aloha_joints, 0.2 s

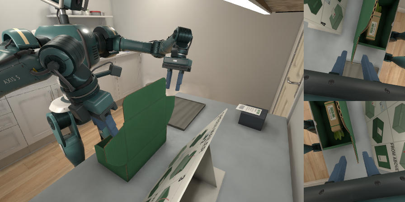R joints 79 42 -61 76 91 -98 -57, 553 -240 264, 2 31 -95, 100 -1 2, 39. L joints 80 27 -62 74 88 -96 -44, 557 112 266, 1 -32 -95, -100 -2 -1, 35. Torso joints 485. Base. Camera 853 -456 517, -52 73 -45, 82 58 -1
[1.392, 0.476, -1.086, 1.296, 1.529, -1.671, -0.766, 0.32, 1.375, 0.742, -1.067, 1.320, 1.593, -1.707, -0.997, 0.36, 0.485, 0.000, 0.000, 0.000]

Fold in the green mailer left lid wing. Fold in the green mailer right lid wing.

[1.349, 0.459, -1.102, 1.293, 1.500, -1.633, -0.767, 0.28, 1.329, 0.730, -1.077, 1.328, 1.568, -1.659, -0.996, 0.32, 0.485, 0.000, 0.000, 0.000]
